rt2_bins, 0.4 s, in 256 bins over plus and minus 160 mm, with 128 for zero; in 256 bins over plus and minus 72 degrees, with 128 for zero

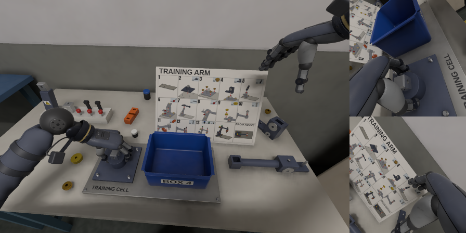R 491 -260 331, 0 0 -100, 94 34 0, 96, tips 15 -12 123, 21 106 124, 4 106 125, -13 107 122, -28 104 102. L 399 221 45, -2 0 -100, -23 97 0, 50, tips 15 -14 124, 24 -79 125, 7 -79 125, -10 -43 56, -22 -41 51. Base. Head 2 44. Camera 132 3 524, 71 3 -70, 4 -100 0

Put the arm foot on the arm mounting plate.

0 128 128 128 128 128 128 0 128 128 128 128 128 128 128 128 128 128 128 128 128 128 128 128 128 126 128 128 128 157 126 159 137 130 111 131 128 112 132 128 128 128 128 128 128 128 128 128 128 128
